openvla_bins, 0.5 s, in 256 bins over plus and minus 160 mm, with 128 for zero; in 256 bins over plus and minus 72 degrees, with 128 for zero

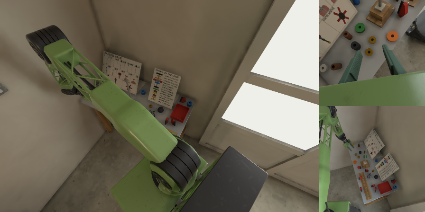R -478 -66 1206, 62 27 74, 35 74 -57, 56. Base. Camera 1066, 0 -60 -80

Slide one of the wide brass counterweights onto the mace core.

145 137 193 132 126 111 136 128 128 128
